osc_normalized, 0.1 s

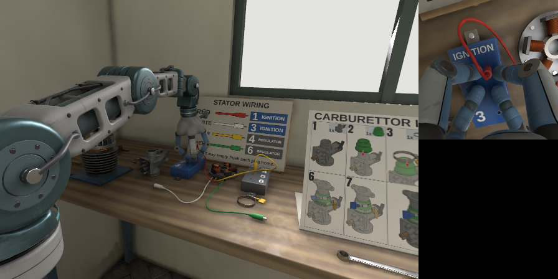R 728 27 59, 18 -1 -98, -73 -67 -13, 25, tips 0 -24 157, 22 0 157, 0 20 156, -20 0 156. Base. Camera 119 -434 316, 81 53 -25, 55 -83 4

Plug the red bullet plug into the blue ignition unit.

[-0.007, -0.001, 0.057, -0.002, -0.015, 0.000, 0.45, 0.000, -0.020, 0.002, 0.021, 0.000, 0.001, 0.000, 0.023, 0.000, -0.023, 0.000, 0.000, 0.000, 0.000, 0.000]
